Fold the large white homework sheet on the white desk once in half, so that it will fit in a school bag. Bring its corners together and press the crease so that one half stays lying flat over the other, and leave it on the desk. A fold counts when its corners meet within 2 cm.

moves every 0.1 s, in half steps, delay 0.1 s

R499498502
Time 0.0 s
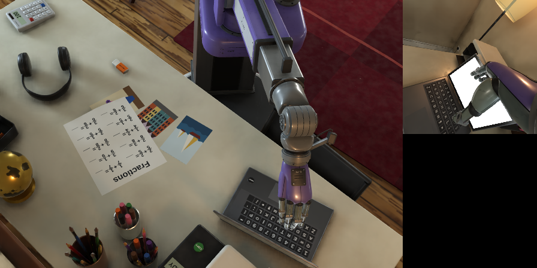C559 R568767363500600500506500400093t515490622i521603619m504605623r487605619l472601598e559723415

R499494502
R499482502e500484500
R497468501e500468500
R497454501e498456499
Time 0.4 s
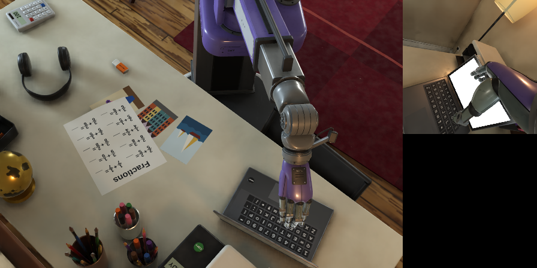C559 R568764363500600500506500400093t515490622i521603619m504605623r487605619l472601598e559721415

R499446502e497448501
R499450502e502452501
R499454502e500456500
R497454501e500456500
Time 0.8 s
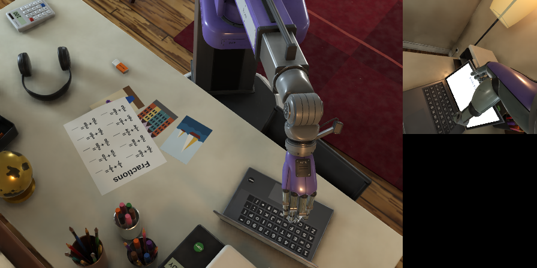C559 R568754363500600500506500400093t515490622i521603619m504605623r487605619l472601598e559711415

R497460501e498462499
R499462502e500464500
R499462502e499462502
R499462502e502462501
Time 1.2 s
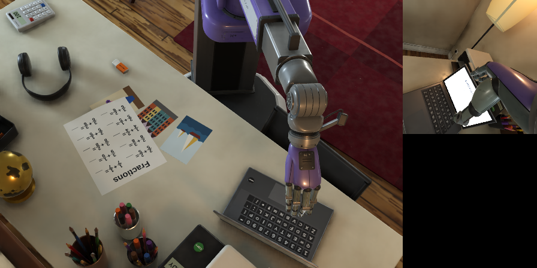C559 R568745363500600500506500400093t515490622i521603619m504605623r487605619l472601598e559703415

R497464501e500464500
R499474502e502474501
hold
hold
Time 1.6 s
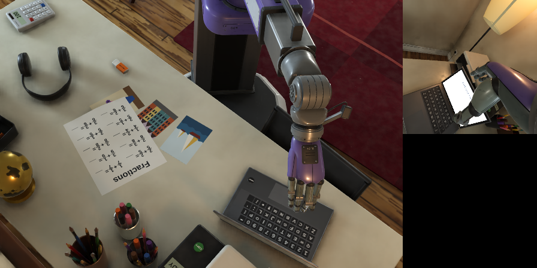C559 R568739363500600500506500400093t515490622i521603619m504605623r487605619l472601598e559695415

hold
hold
hold
R457512523500496500500t500502500i500498501m500498500r500498500l500498501
R417526543500492500500t500506500i500495502m500494500r500494500l500496502
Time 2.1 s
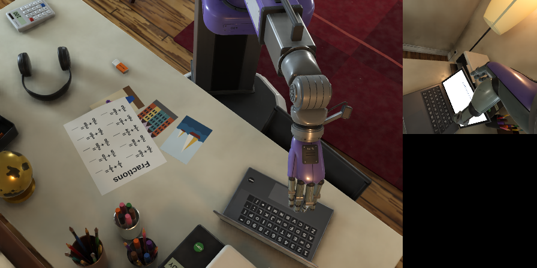C559 R568740363500600500506500400093t515490622i521603619m504605623r487605619l472601598e559695415

R402532550498492499500t500509500i500492502m500491500r500491500l500494503
R404530550500492500500t500511500i500490503m500489500r500490500l500494503
R404530550502492501500t500504501i500498501m500499500r500495500
R405532548500492500500t501523499i499487502m500491500r500495500l500496502
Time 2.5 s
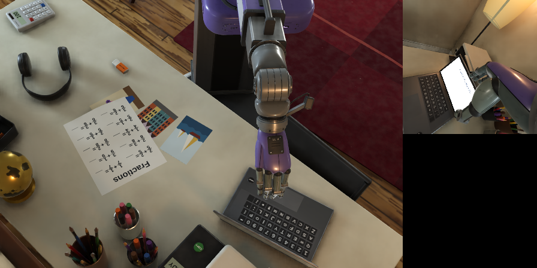C559 R549746373500600500512500401082t515499622i521596621m504596623r488596620l472596601e542701425

R404532550500492500500t500501500i500497501m500498500r500499500l500503499
R406530551502492501500t500500499m500496500r500498500l500501500
R407532549502492501500r500499500l501498501
R405532548500492500500
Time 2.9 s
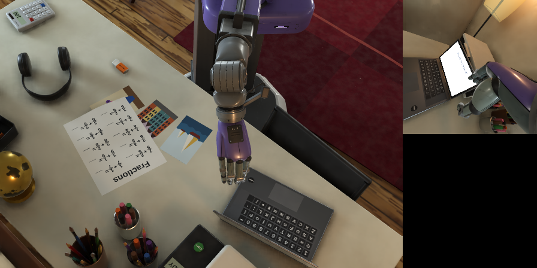C559 R529753384500600500518500402068t515507622i521589623m504592623r488593620l472595602e525708435

R405532548500492500500
R407532549502492501500
R407530549502492501500
R405532548502492501500
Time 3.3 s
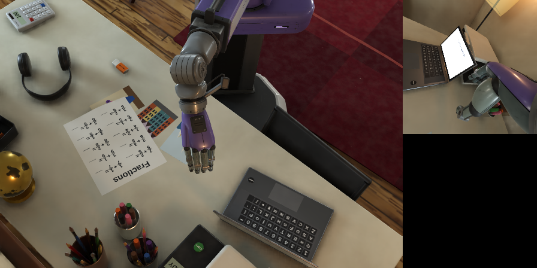C559 R509761394501600499525499403072t515504622i521591623m504591623r488592620l472591603e508714444

R404532550502490501500
R404532550501490503500
R405532548501492503500
R407532549502492501500
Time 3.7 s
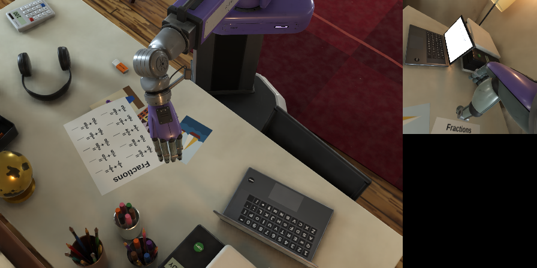C559 R489768405500600499531499405072t515504622i521591623m504591623r488592620l472591603e490719452

R407534549502492501500
R408536547500492500500
R414542544500492500500
R417552543502492501500
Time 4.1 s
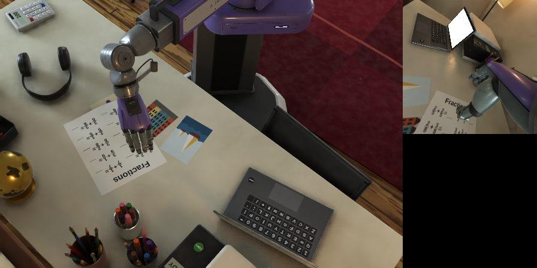C559 R469775416501600499537499407072t515504622i521591623m504591623r488592620l472591603e472726459

R423562536502492501500
R429570533502492501500
R434578531501492503500
R441576528501492503500
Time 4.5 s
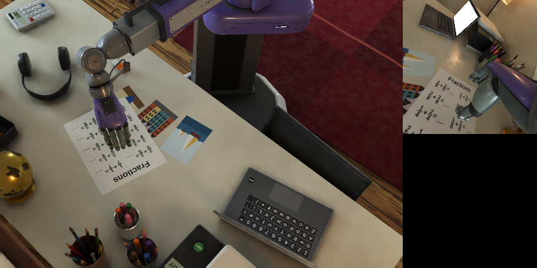C559 R452789424501600499543499410072t515504622i521591623m504591623r488592620l472591603e456736464

R464546517
R488514505
hold
hold
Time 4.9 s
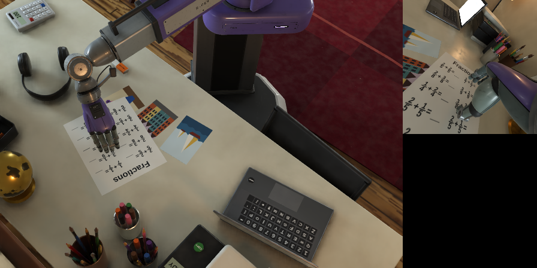C559 R444799428501600500546499411072t515504622i521591623m504591623r488592620l472591603e448745466

hold
hold
R502498501
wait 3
R504514502500498500500
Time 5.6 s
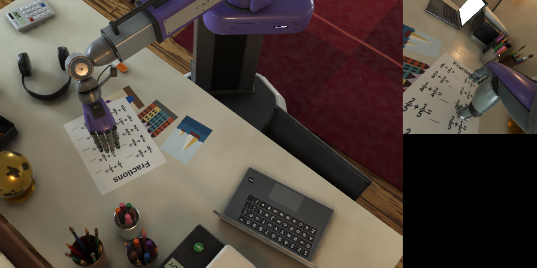C559 R444799428500600500546500411072t515504622i521591623m504591623r488592620l472591603e448745466

R506530505
R506536505
R506536505500498500500
R504532505
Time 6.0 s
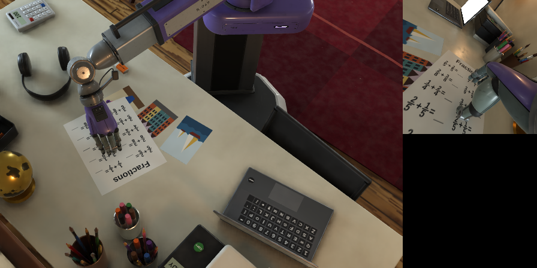C559 R445805429500600500547500412072t515504622i521591623m504591623r488592620l472591603e449749466

R501526503
R502524501
R502520501
R500512500
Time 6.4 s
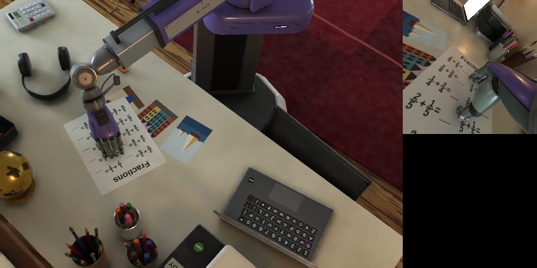C559 R446811430500600500548500412072t515504622i521591623m504591623r488592620l472591603e449755466

hold
hold
R500504500t500501500i500498500m500499500r500499500l500499501
R500506500t500505500i500495500m500495500r500496500l500496501
Ri500494500
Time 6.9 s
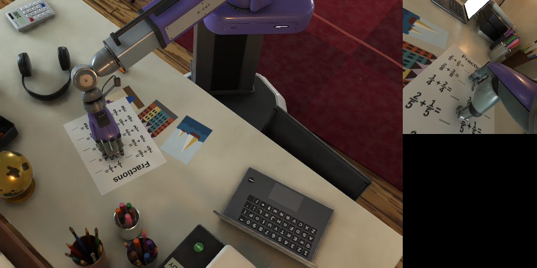C559 R446812430500600500548500412071t515504622i521589623m504591623r488592620l472591604e449756466

Ri500495500r500496500l500497501
Rm500495500r500496500l500501500
Rm500495500r500496500
Rt499504500m500495500l500499500
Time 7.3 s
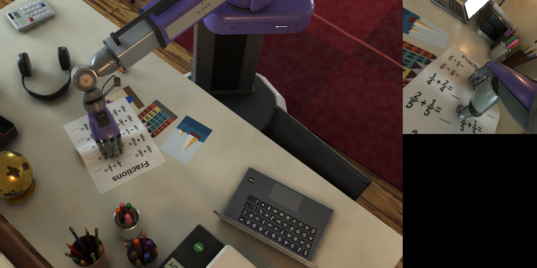C559 R445812430500600500548500412065t516506622i521584623m504588623r488586620l472588605e449756466

Rt499505500r500498500l500497501
hold
Rt500504500i500495500m500499500r500496500l500496501
Rt500509500i500492501m500497500r500493500l500494502
Rt500514499i500490500m500496500l500494502
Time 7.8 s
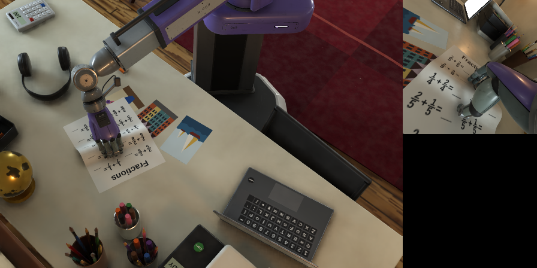C559 R446812430500600500548500412061t515508622i521583623m504586623r488583620l472585605e449756466

Rm500495500l500495501
Rt501512499i500494499m500494500r500496500l500495501
Rt501504500i500498500m500496500r500496500
Rt501500500l500497501
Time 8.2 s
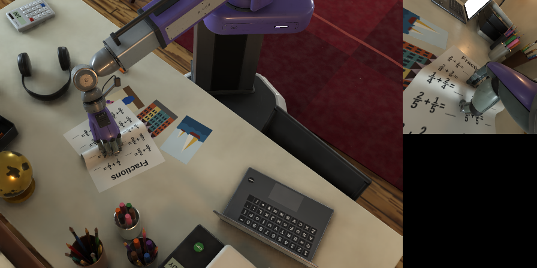C559 R446812429500600500548500412045t515518621i521573623m504583623r488577620l472578607e449756466

Rt500499500m500497500r500497500l500497500
Rm500496500r500497500l500497500
Ri500499500r500496500l500497500
Rm500496500l500498500
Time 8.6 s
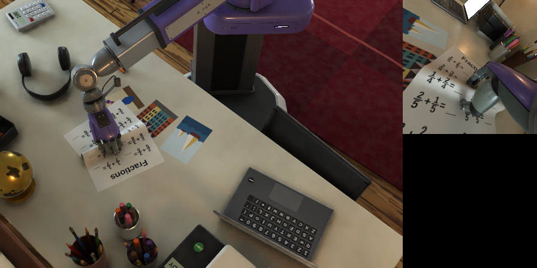C559 R446812429500600500548500412042t515519621i521572623m504581623r488572620l472574607e449756466

Rl500498500
Rr500499500
Rt500499501
Rt500496501i500504500m500501500r500505500l500505500
Rt500490501i500513500m500507500r500514500l500514498
Rt500485501i500518500m500512501r500516500l501513498
